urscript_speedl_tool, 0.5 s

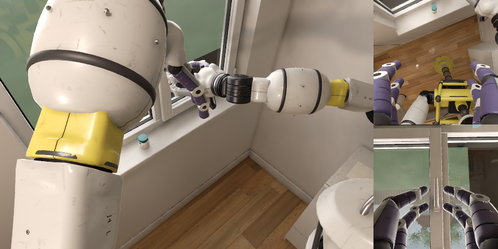R -29 639 898, -60 35 72, -77 0 -64, 43, tips 29 -34 234, 29 35 234, -29 35 234, -29 -35 234. L -80 422 439, 0 100 1, 95 0 31, 202, tips 29 117 235, 29 -117 234, -29 -117 234, -29 117 234. Camera 1038, 0 72 69, 100 0 0

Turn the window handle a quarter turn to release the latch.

speedl(in_tool([0.004, 0.001, 0.139, 0.02, -0.01, 0.00]), a=5) # right
rq_move(218) # right
set_thumb([0.000, 0.015, -0.002]) # right
set_index([0.000, -0.017, -0.002]) # right
set_middle([0.000, -0.017, -0.002]) # right
set_ring([0.000, 0.017, -0.002]) # right
speedl(in_tool([0.000, 0.000, 0.000, 0.00, 0.00, 0.00]), a=5) # left
rq_move(0) # left
set_thumb([0.000, 0.000, 0.000]) # left
set_index([0.000, 0.000, 0.000]) # left
set_middle([0.000, 0.000, 0.000]) # left
set_ring([0.000, 0.000, 0.000]) # left
